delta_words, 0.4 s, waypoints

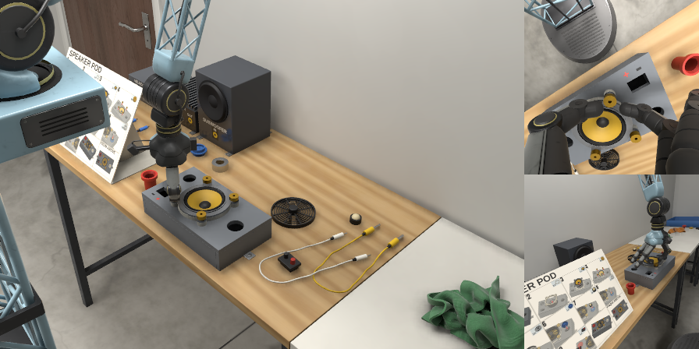R -225 880 1182, -2 100 1, -17 -2 99, 24, tips 0 -25 158, 30 124 157, 0 22 161, -30 124 158. Base. Camera 996, 0 58 82, 100 0 0

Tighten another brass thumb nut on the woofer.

R up 2 near 1 ccw 38 open 1t500500500i500501499m500500500r500500500 B500500500
